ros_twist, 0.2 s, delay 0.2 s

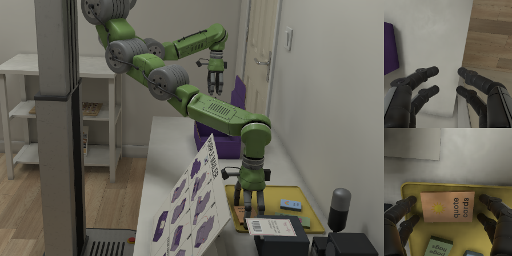R 527 -523 18, 0 0 -100, -10 100 0, 104, tips 18 -60 147, 18 60 147, -18 60 147, -18 -60 147. L 493 319 141, 1 -10 -99, -8 99 -10, 31, tips 18 23 147, 18 -23 147, -18 -23 147, -18 23 147. Base. Camera 290 -1660 689, 5 94 -34, 100 -4 5

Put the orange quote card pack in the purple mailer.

right_twist: {linear: {x: 0.000, y: 0.000, z: -0.002}, angular: {x: 0.00, y: 0.00, z: 0.00}}
right_gripper: {position: 0.086}
right_thumb: {thumb_x: 0.000, thumb_y: 0.045, thumb_z: 0.000}
right_index: {index_x: 0.000, index_y: -0.045, index_z: 0.000}
right_middle: {middle_x: 0.000, middle_y: -0.041, middle_z: 0.000}
right_ring: {ring_x: 0.000, ring_y: 0.043, ring_z: 0.000}
left_twist: {linear: {x: 0.000, y: 0.000, z: 0.000}, angular: {x: 0.00, y: 0.00, z: 0.00}}
left_gripper: {position: 0.030}
left_thumb: {thumb_x: 0.000, thumb_y: 0.000, thumb_z: 0.000}
left_index: {index_x: 0.000, index_y: 0.000, index_z: 0.000}
left_middle: {middle_x: 0.000, middle_y: 0.000, middle_z: 0.000}
left_ring: {ring_x: 0.000, ring_y: 0.000, ring_z: 0.000}
cmd_vel: {linear: {x: 0.000, y: 0.000}, angular: {z: 0.00}}
